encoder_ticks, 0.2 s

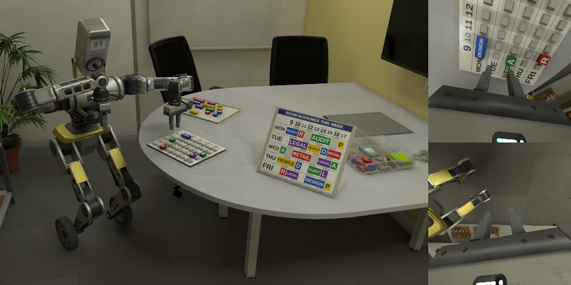R joints 115 36 -85 117 -63 97 8, 329 -98 172, 0 0 -100, 97 -25 0, 35. L joints 86 65 -72 119 -85 103 61, 372 267 82, 0 0 -100, 12 -99 0, 33. Torso joints 224. Base. Camera 1829 -867 896, -64 63 -44, 68 73 4
3353,2453,1076,3376,1327,3154,2138,35,3022,2788,1232,3405,1085,3221,2743,33,224,0,0,2048

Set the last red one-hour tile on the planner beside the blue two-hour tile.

3353,2453,1076,3376,1326,3154,2138,35,3002,2934,1253,3432,1097,3215,2642,33,224,0,0,2048
